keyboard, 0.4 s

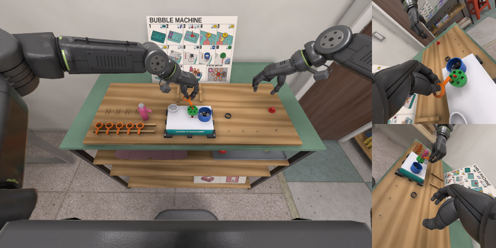R 287 362 411, -1 100 0, -93 -1 37, 46, tips 13 10 104, 20 69 105, 5 69 106, -8 34 56, -18 34 49. L 13 390 404, 4 100 6, -95 6 -31, 0, tips 13 -34 105, 20 -46 106, 5 -46 105, -8 -35 49, -18 -34 45. Base. Head 0 54. Camera 523, 0 82 58, 100 0 0

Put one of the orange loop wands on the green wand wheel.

L> a1 f7
